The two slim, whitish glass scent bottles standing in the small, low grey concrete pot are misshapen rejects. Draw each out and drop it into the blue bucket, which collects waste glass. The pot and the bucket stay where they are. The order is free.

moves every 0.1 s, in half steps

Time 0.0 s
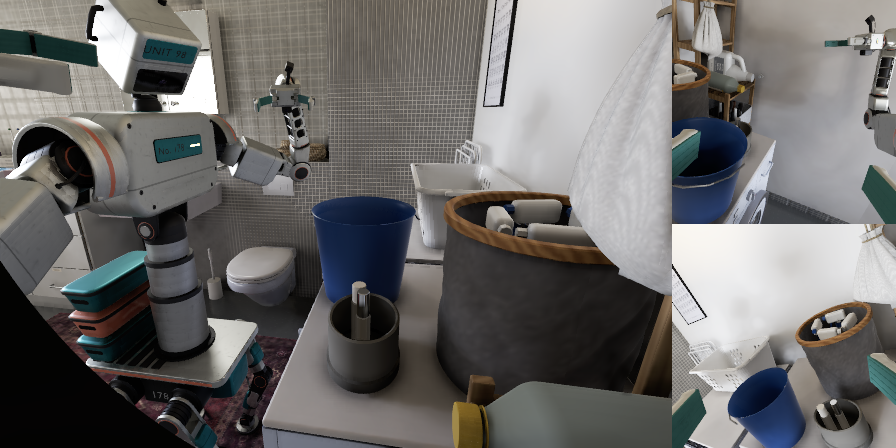C519 R437485348589515542538525411144e365557337 L466495512506526404400501494144e464555610

R500500500500500500492
R508504505497496502500
R519512512491492505477
R541526522484486509500
R564542534478482510484
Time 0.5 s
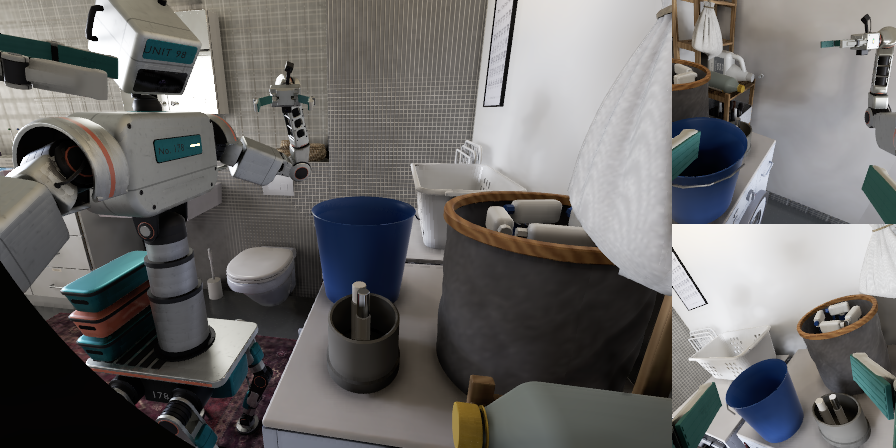C519 R442488350586521546542521412117e364555336 L466495512506526404400501494144e464555610

R582554540475480513500
R593562543476480514483
R596566541476482514500
R597570538478482513483e509454488
R593570536478482513500e516450488
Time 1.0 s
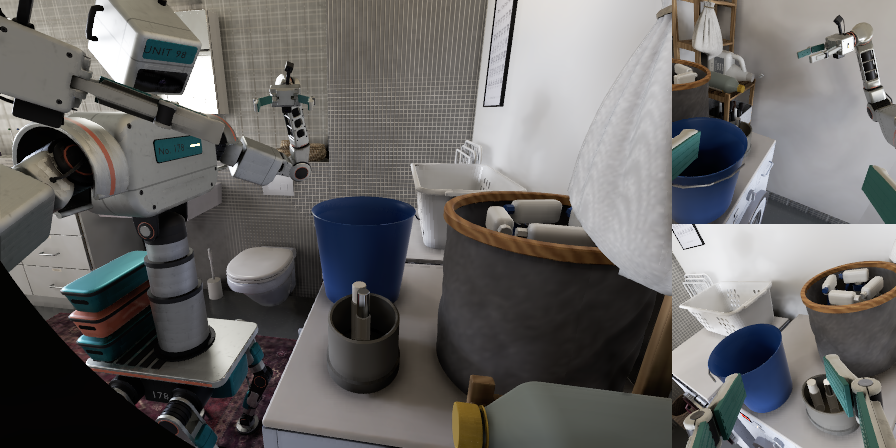C519 R460501359576538552553511416078e365546334 L466495512506526404400501494144e464555610

R588568532479484512500
R583568527481486511484e538460494
R582570526482486513500e560476499
R584574525480486514500e583494507
R586580524479484515500e594504514
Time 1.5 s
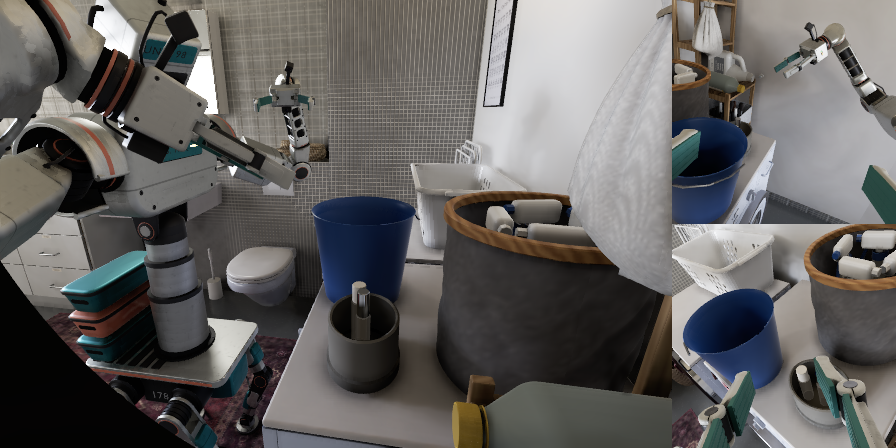C519 R481518366563556554563504422060e375538333 L466495512506526404400501494144e464555610

R588584523477484516500
R584590520477482516500
R581594515475482517500
R575600509473482518500
R569600503472480519500
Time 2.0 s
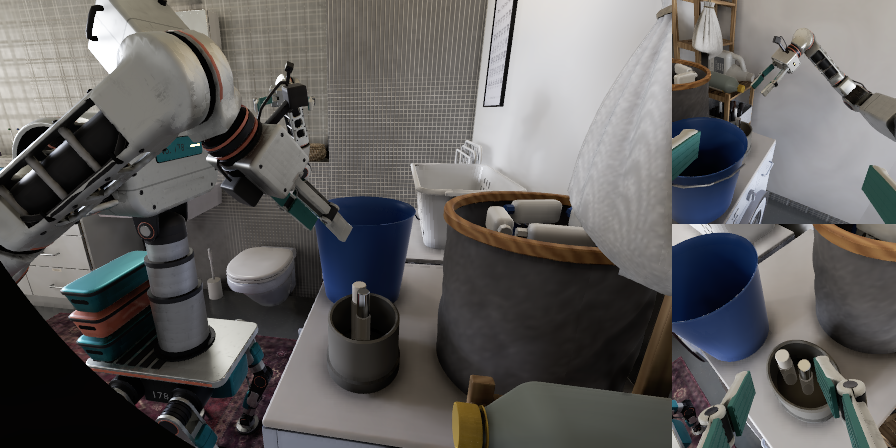C519 R499539369546573551574500432060e396538338 L466495512506526404400501494144e464555610

R559598498473482521500
R547590493474482520500
R532574491479486515500
R518554492486490511500
R509530495491496505500
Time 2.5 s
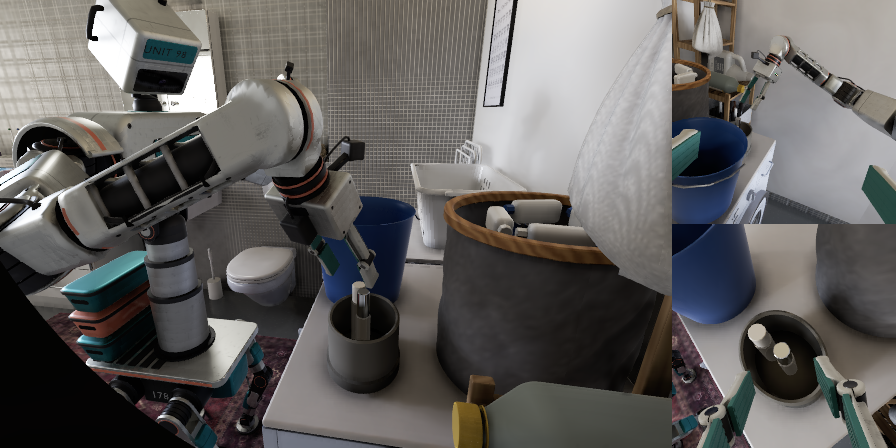C519 R508557368530585543581500442060e410534344 L466495512506526404400501494144e464555610

hold
hold
R500500500
hold
R501504502
R506518510
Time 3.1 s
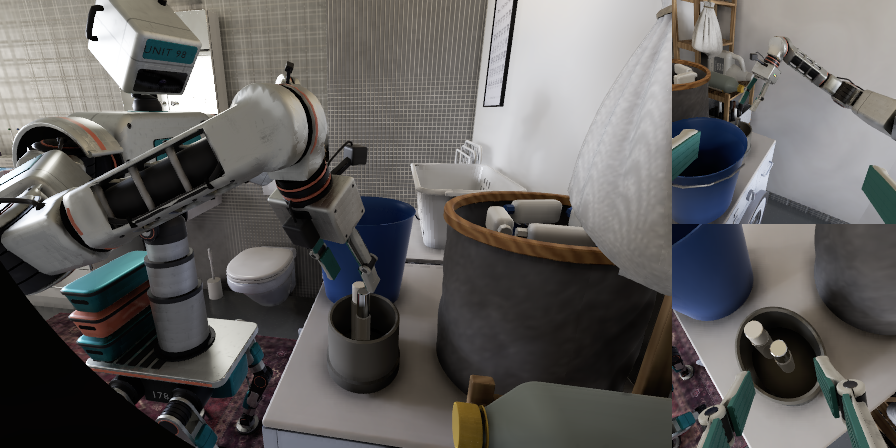C519 R508557367530585542581500442060e410534344 L466495512506526404400501494144e464555610

R512536521
R520554530
R522564533
R522564533e515540517
R520558530500500500500e515538517
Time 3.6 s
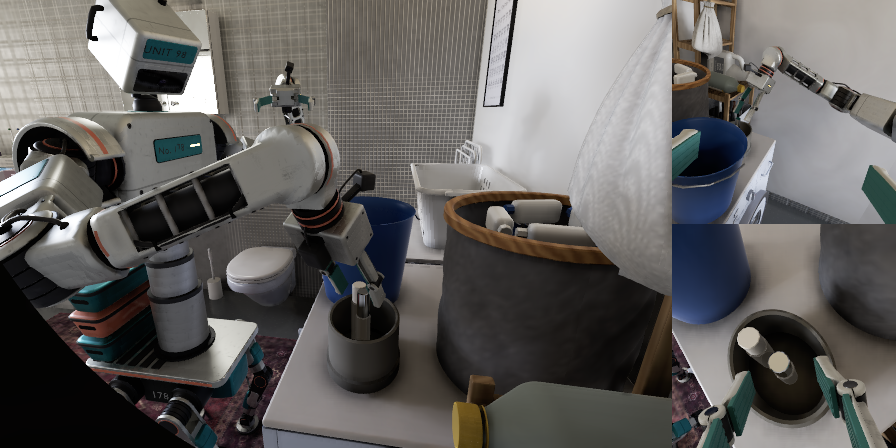C519 R511567373530586542581500442060e412541346 L466495512506526404400501494144e464555610

R516546523
R511532514
R505516509
hold
hold
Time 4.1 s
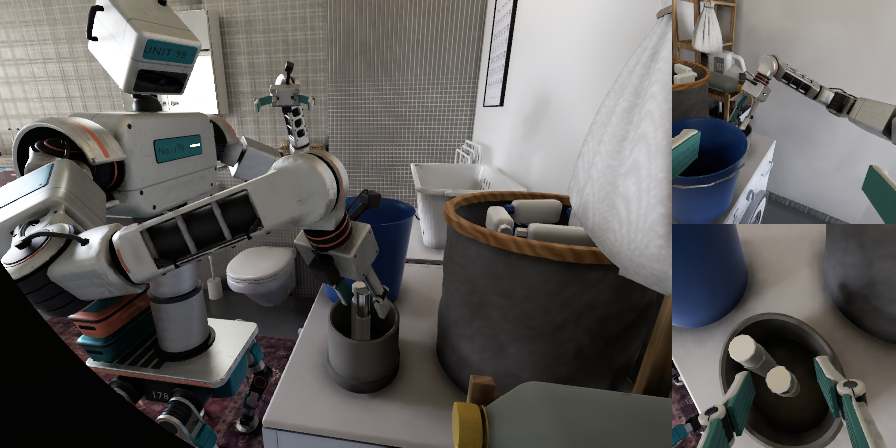C519 R514575377530586542581500442060e414545348 L466495512506526404400501494144e464555610

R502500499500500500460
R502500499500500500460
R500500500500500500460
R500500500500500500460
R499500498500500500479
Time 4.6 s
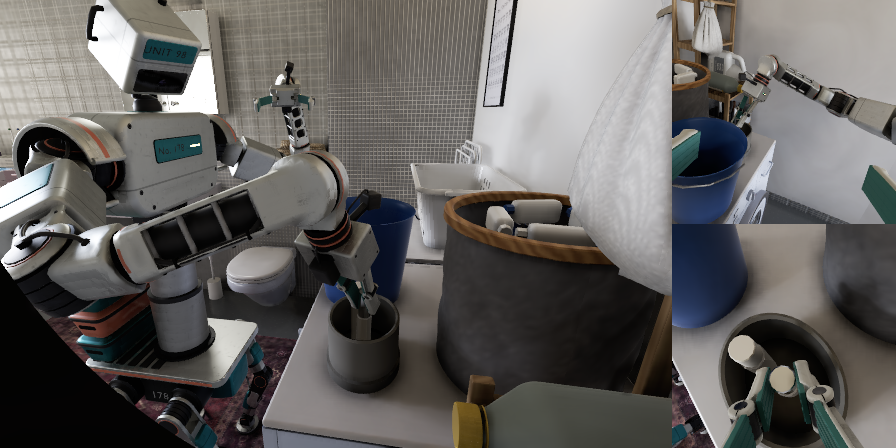C519 R514575377530586542581500442021e414545348 L466495512506526404400501494144e464555610

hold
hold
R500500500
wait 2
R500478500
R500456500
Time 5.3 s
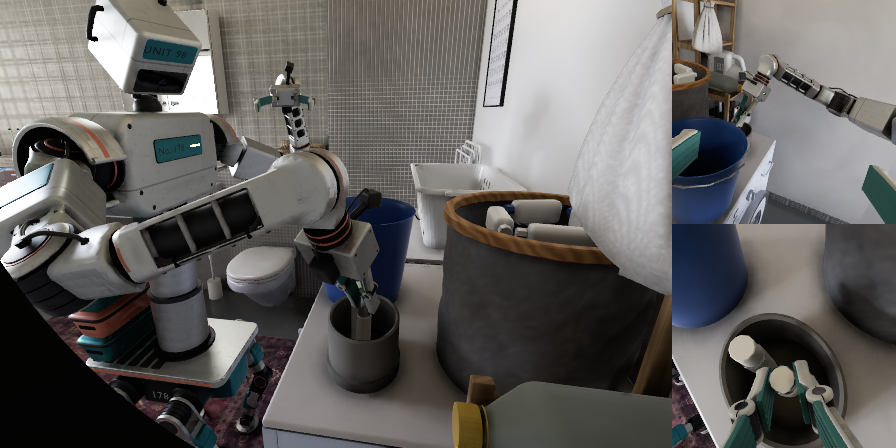C519 R514574377530585542581500442021e414544348 L466495512506526404400501494144e464555610

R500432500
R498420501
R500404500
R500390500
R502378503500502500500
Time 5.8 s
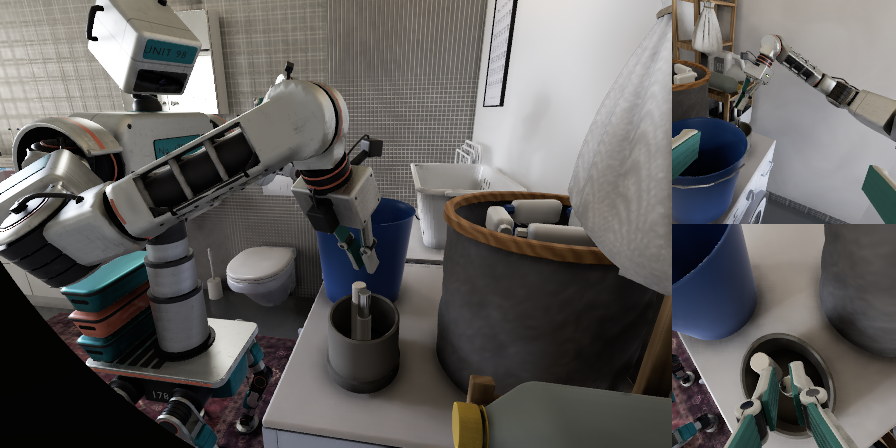C519 R514556377530585542581500442013e417534348 L466495512506526404400501494144e464555610

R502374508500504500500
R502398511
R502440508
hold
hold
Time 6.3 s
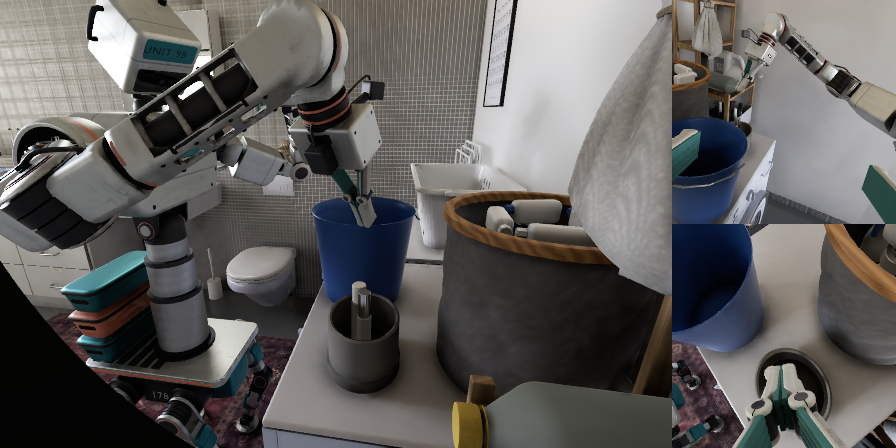C519 R514537378531586542580500440000e421522350 L466495512506526404400501494144e464555610

hold
hold
R499522498500500500540
R499548494500498500540
R498576492500498500540
R498584492500496500540
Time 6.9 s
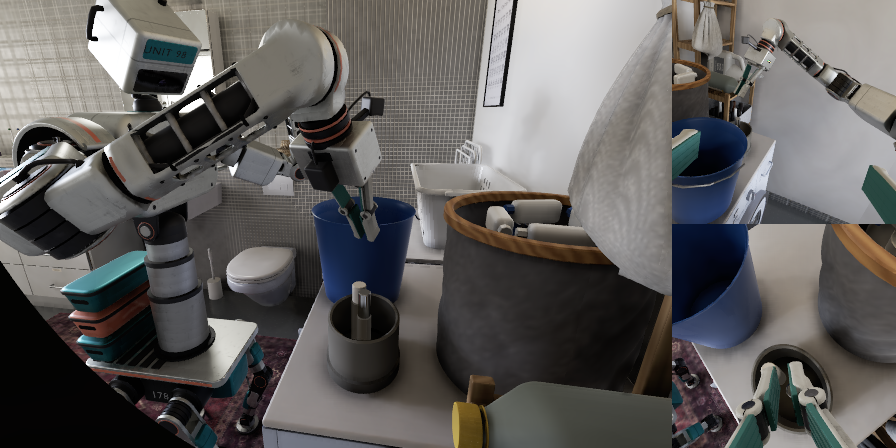C519 R514544377531586542581500441024e419526349 L466495512506526404400501494144e464555610

R498578497500498500537
R499562498500498500500
R499538498
hold
hold
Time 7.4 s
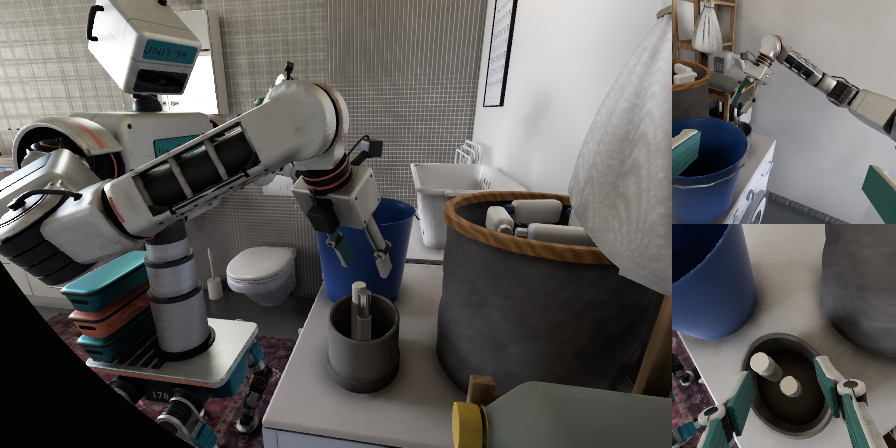C519 R514556377530586542582500442060e417533348 L466495512506526404400501494144e464555610

hold
R500518500
R500538500
R499558498
R502566499
